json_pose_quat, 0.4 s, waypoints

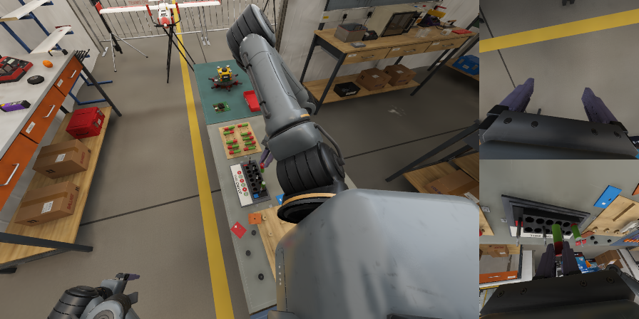R 89 -469 126, 36 49 -80, -76 65 6, 17. L 534 30 20, 0 0 -100, 0 100 0, 94. Base. Head -85 55. Camera 166 -72 716, 5 -57 -82, -100 -8 0
{"right": {"position": [0.089, -0.469, 0.126], "rotation": [0.277, -0.385, 0.866, 0.158], "gripper": 0.017}, "left": {"position": [0.534, 0.030, 0.020], "rotation": [0.000, 0.000, 1.000, 0.000], "gripper": 0.094}, "base": [0.000, 0.000, 0.000], "head": [-1.490, 0.964]}

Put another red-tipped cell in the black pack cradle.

{"right": {"position": [0.084, -0.429, 0.106], "rotation": [0.345, -0.396, 0.835, 0.164], "gripper": 0.000}, "left": {"position": [0.533, 0.030, 0.020]}, "head": [-1.488, 0.964]}
